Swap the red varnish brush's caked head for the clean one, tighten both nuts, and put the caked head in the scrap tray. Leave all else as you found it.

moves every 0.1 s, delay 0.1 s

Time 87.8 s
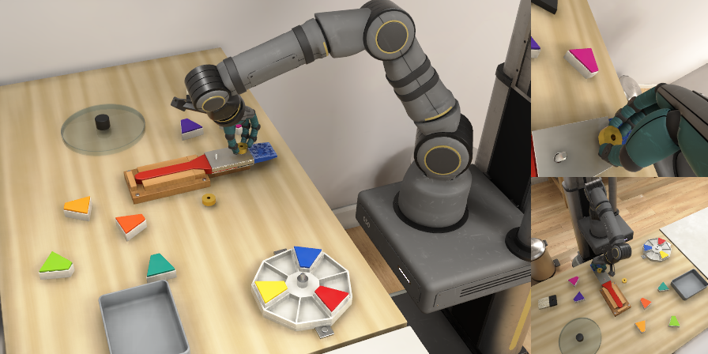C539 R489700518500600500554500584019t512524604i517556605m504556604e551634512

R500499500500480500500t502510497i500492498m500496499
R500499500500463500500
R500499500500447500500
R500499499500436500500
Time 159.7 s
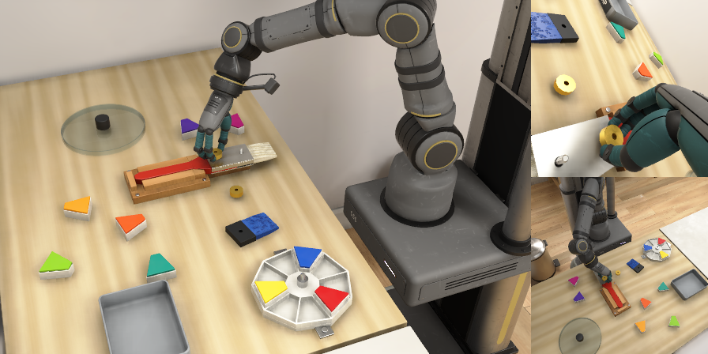C539 R478701514501600500434501425018t511525604i518555605m504555604e562627513

R500500500500553501500t505514496i499489497
R499500500501550501500
R499500499501549501500
R498500499501548501500
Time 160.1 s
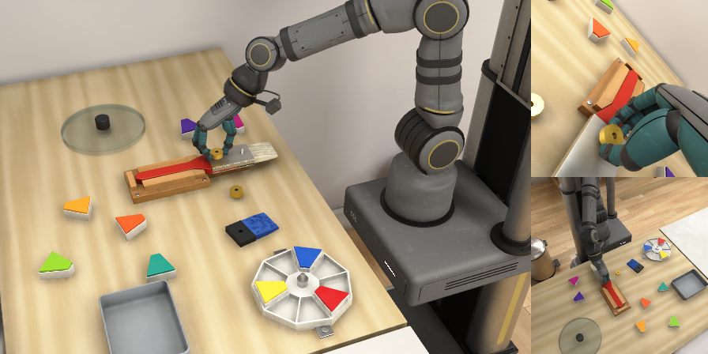C539 R478701514501600500403501477018t512525604i518556605m504555604e574625515

R498500499501548501500
R498500499501548501500
R498499500501550501500
R497499500501552501500
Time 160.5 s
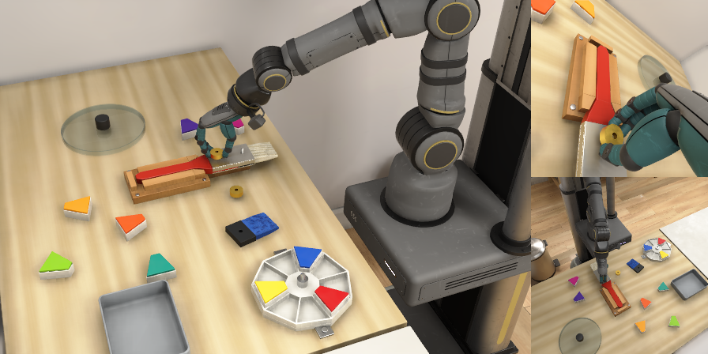C539 R478701513501600499402501521018t512525604i518556605m504555604e576625514

R497499500502557500500
R497499500502562500500
R497499500502568500500
R498500500501573500500
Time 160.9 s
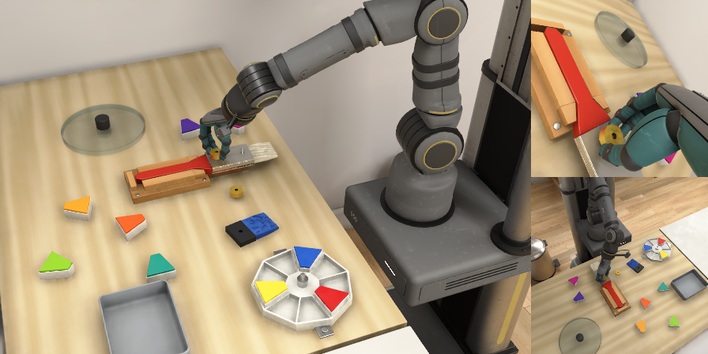C539 R478701513500600498428501569018t512525604i518556605m504555604e569626511

R499500500501576499500
R499500500501576499500
R500500500501569498500
R500500500501558499500t503511497i499491497
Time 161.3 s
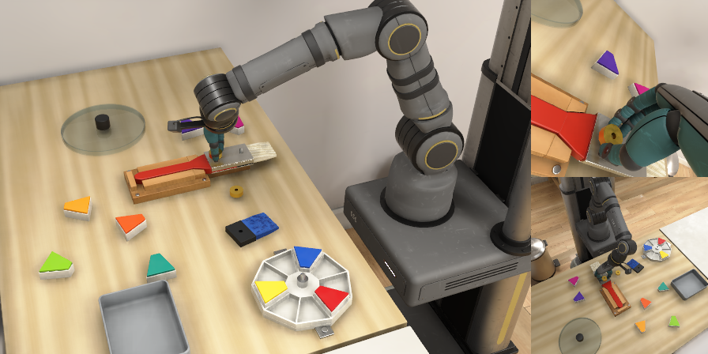C539 R477701513499600499495501600018t513525604i518556605m504554604e552631505

R500500500501539499500t501504499i500497499m500499500
R500500500501520499500t500499500i500501500m500501500
R500499500500495500500t500499500m500502500
R500500500500474500500t500498500i500502500m500502500
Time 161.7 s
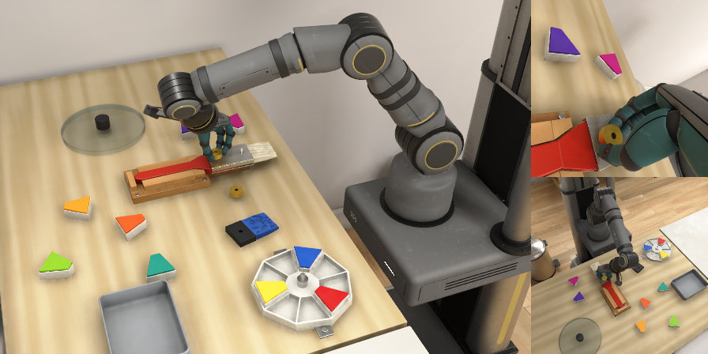C539 R477701513500600500554500584019t512524604i518557605m504555604e541638503

R500499500499452500500t500498500i500502500m500503500
R500500500500438500500t500494500i500506500m500506500
R500499500500428500500t500493500i500506500m500507501
R500499500500425500500
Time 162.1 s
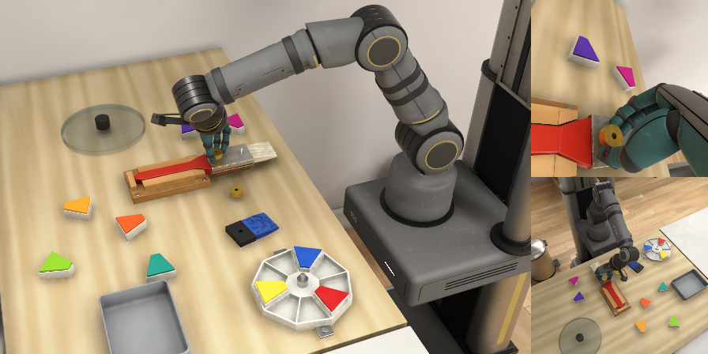C539 R477701513500600499528500596024t512522604i518559606m503557604e548633504

R501499500500426500500
R501500500500429500500t500498500
R501500500500435501500
R500500500500441501500
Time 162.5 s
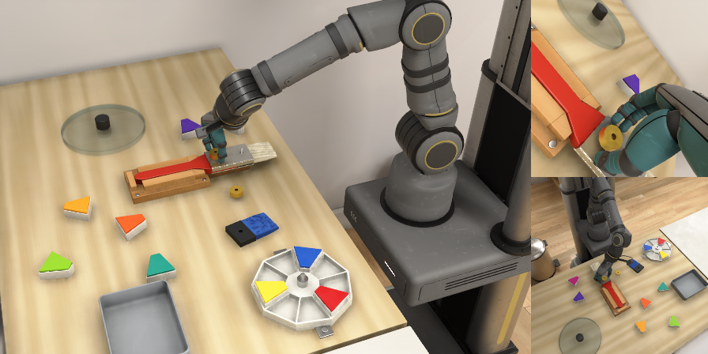C539 R477701513501600499444501583036t512515604i518564606m503564605e566626509

R500500499500446501500
R500499500500449500500
R499499500500450500500
R499499501500451501500
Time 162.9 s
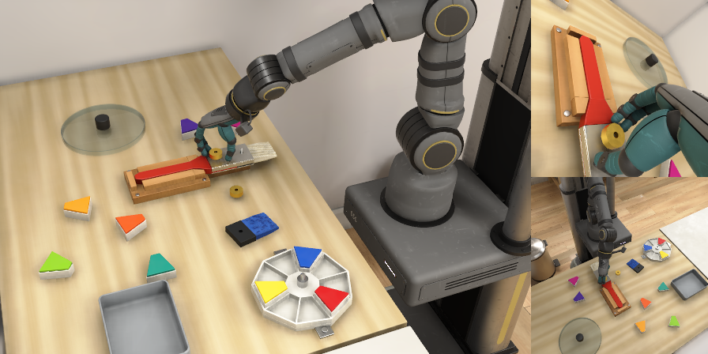C539 R478701513501600499409501542037t512515604i518564606m503564605e575625513

R498499502500452501500
R499499501500452501500
R498499501500450501500
R498499500499447501500
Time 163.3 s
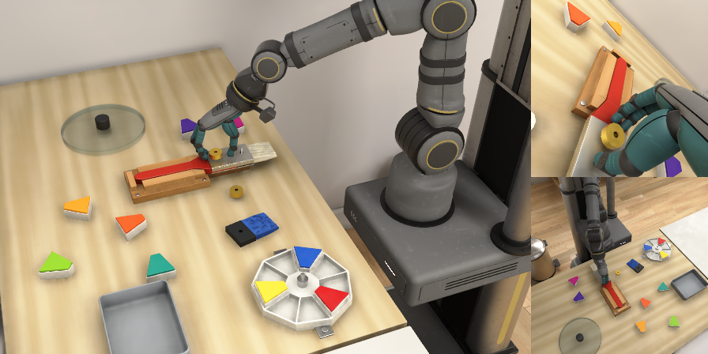C539 R478701514502600500401502487037t512515604i518564606m503564605e575625515

R498498499499442502500
R498498499499437502500
R498498499499432502500
R498499500499427501500
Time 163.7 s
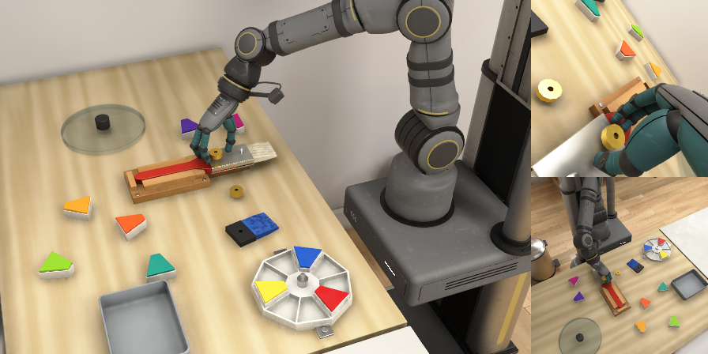C539 R478701514502600501419502441037t512515604i518564606m503564605e565626513

R499500500498424500500
R500501501498424500500t500503500i500497500m500497500
R500501501498432499500t500508500i500491500m500491500
R500500501499443500500m500493500
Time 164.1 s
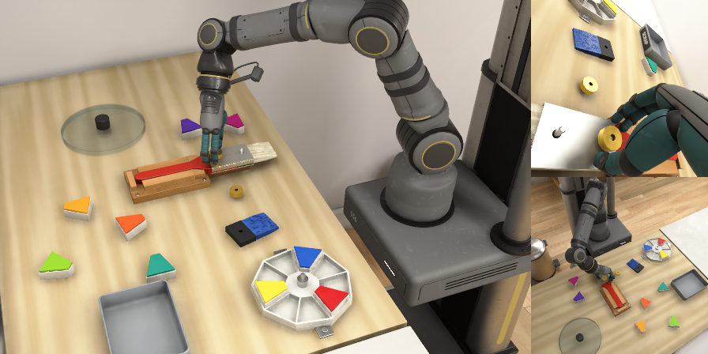C539 R477701514500600501483501402037t512515604i518564606m503564605e546634512

R500500500499462499500t501505499i500496499m500499499
R500500500500478500500t501500500i500497500m500498500
Rt500503500i500499500m500495500
R500499500500497500500t500498501i499500500m500496500
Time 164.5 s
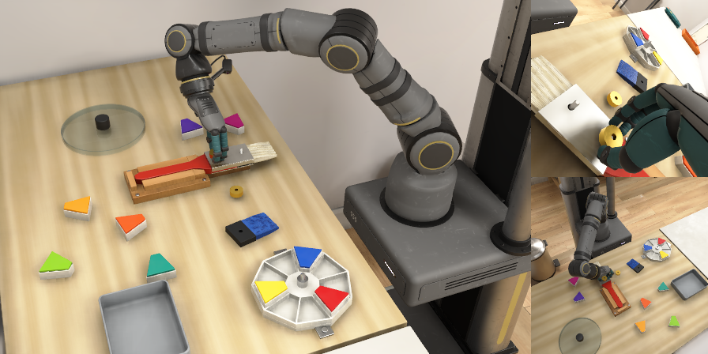C539 R477701514500600500540500408023t513522604i518557605m503558605e536641512

Rt500499500i500498499m500500499
Rt500505499i500494499m500499499
R500500500t501512497i500490498m500497499
R500500500500501500500
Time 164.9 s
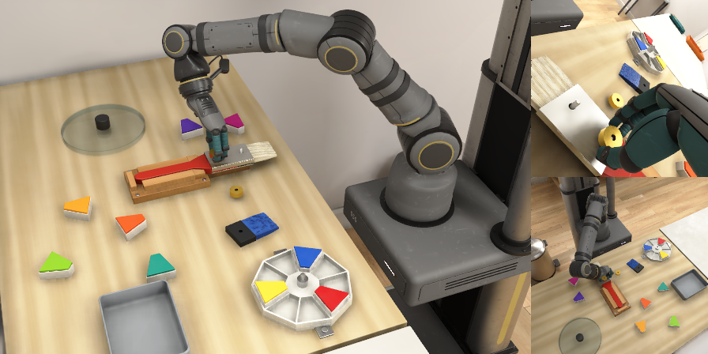C539 R477701514500600500545500411022t513521604i518556605m503555605e536641512

R500500500500512500500t500508498i499494498m500498499
R500500500500526500500t501509498i499493498m500498499
R500500500500545500500
R500499500500560500500
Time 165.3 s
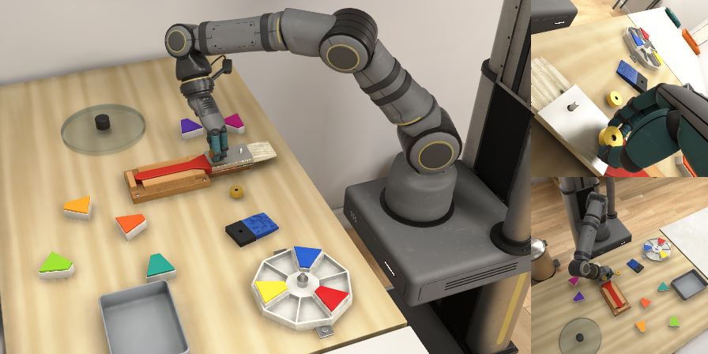C539 R477701514500600500540500408019t512523604i518555605m503554605e537640512

R500499500500570500500
R501500500500575500500
R501500500500574500500t502510498
R501500500500572500500t503512497i499492497m500497499
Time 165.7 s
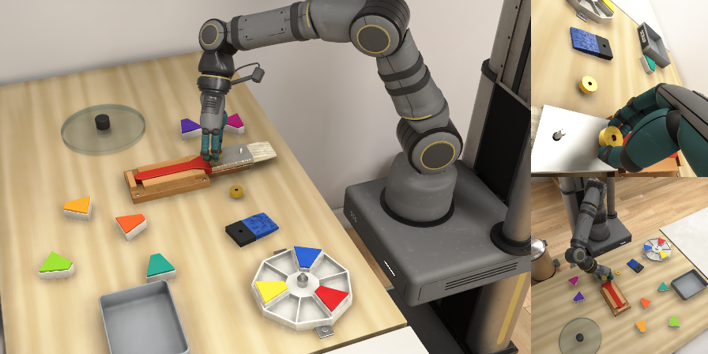C539 R477701514500600500471501404019t512523604i518555605m503554605e551631512

R501500500500566500500t504513496i499491497
R500500500500560500500t504514496i499490497
R500500500500554501500t504513496
R499500499500551501500i500489497
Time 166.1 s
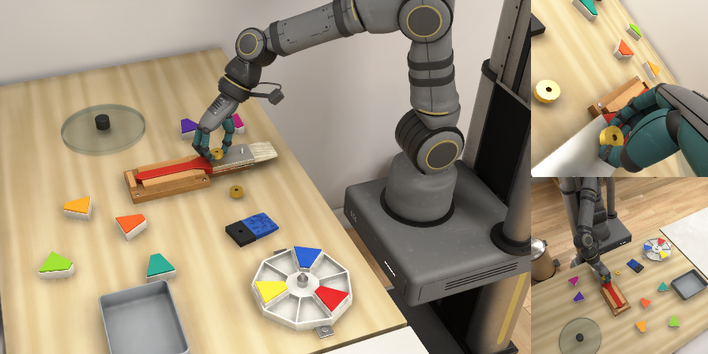C539 R478701514501600500414501449018t512524604i517555605m503554604e569626514

R499500499501549501500
R498499498501548501500
R498499499501548501500
R498499499501548501500
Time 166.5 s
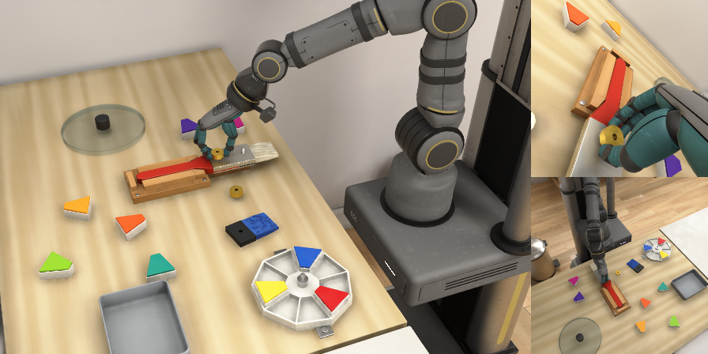C539 R478701514501600500400501494018t512524604i518555605m503554604e576625515

R497499500501549501500
R497499500502551501500
R497499500502556500500
R497499500502561500500
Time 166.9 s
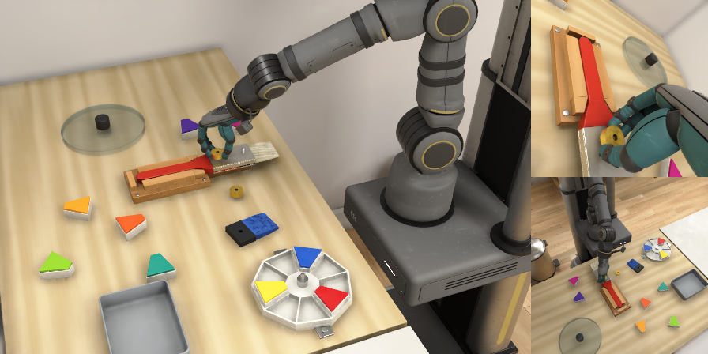C539 R478701513501600499410501543018t512524604i518555605m503555605e574625512

R497499500501567500500
R497499500501572500500
R498499500501575500500
R499499500502576499500
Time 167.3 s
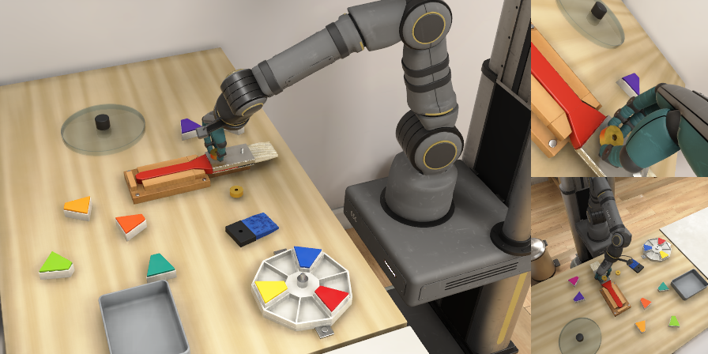C539 R478701513500600498453501588018t512524604i518555605m503554605e562627508

R500500499502570499500
R500500499501561498500t504510497i499490497
R500500499501544499500t501504499i499496499m500499500
R499499500500525499500t499500500i500501500m500501500
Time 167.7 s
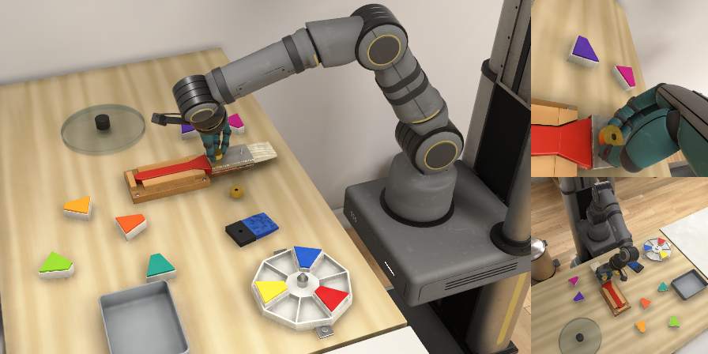C539 R477701513499600499529501596018t512524604i518555605m503554604e545635504

R500499500500500499500t499499500i500501500m500502500
R500499500500478500500t500498500i500501500m500502500
R500500500500456500500t500498500i500502500m500503500
R500500500500440500500t500495500i500505500m500505500
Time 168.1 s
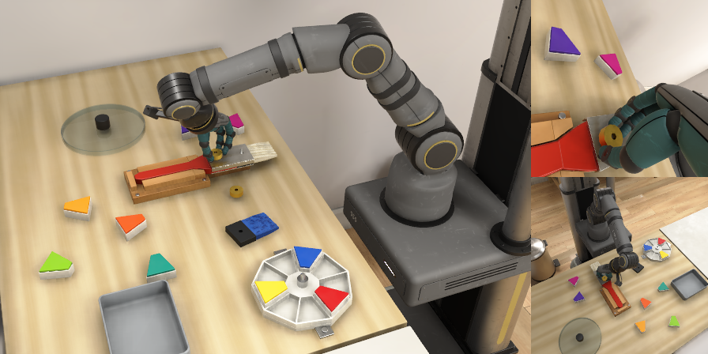C539 R477701513500600500549500587022t512522604i518557606m503556605e542637503

R500500500500430500500t500493500i500507499m500507500
R501499500500425500500i500505500
R501499500500426500500t501496501
R501499500500428500500m501502500
